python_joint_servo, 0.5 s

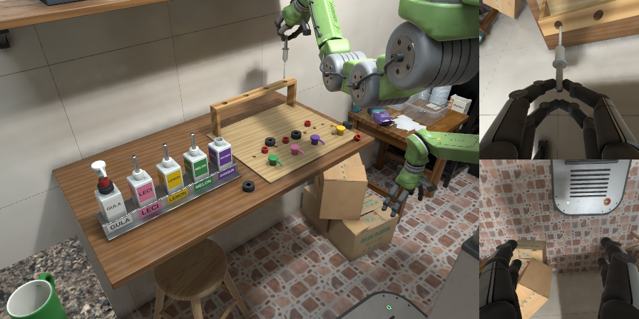R joints -3 -53 52 71 157 82 70, 252 -188 713, 0 0 -100, 0 100 0, 126, tips 18 -74 147, 18 74 147, -18 74 147, -18 -74 147. L joints -21 51 14 66 138 107 65, 765 -34 1219, 67 -11 -73, 17 99 0, 6, tips 18 11 147, 18 -11 147, -18 -4 145, -18 6 145. Torso joints 790. Base. Camera -244 773 1584, 70 -41 -58, -53 -85 -3
right.servo_j([-0.058, -0.927, 0.904, 1.230, 2.732, 1.431, 1.219])
right.gripper.move(0.126)
right.move_thumb(0.018, -0.074, 0.147)
right.move_index(0.018, 0.074, 0.147)
right.move_middle(-0.018, 0.074, 0.147)
right.move_ring(-0.018, -0.074, 0.147)
left.servo_j([-0.375, 0.888, 0.251, 1.146, 2.403, 1.873, 1.127])
left.gripper.move(0.006)
left.move_thumb(0.018, 0.011, 0.147)
left.move_index(0.018, -0.011, 0.147)
left.move_middle(-0.018, -0.004, 0.145)
left.move_ring(-0.018, 0.006, 0.145)
torso.move(0.790)
base.move(0.000, 0.000, 0.000)

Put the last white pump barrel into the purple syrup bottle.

left.servo_j([-0.295, 0.673, 0.449, 1.366, 2.176, 2.185, 0.973])
left.gripper.move(0.000)
left.move_thumb(0.018, -0.006, 0.139)
left.move_index(0.018, 0.014, 0.134)
left.move_middle(-0.018, 0.015, 0.134)
left.move_ring(-0.018, -0.014, 0.135)
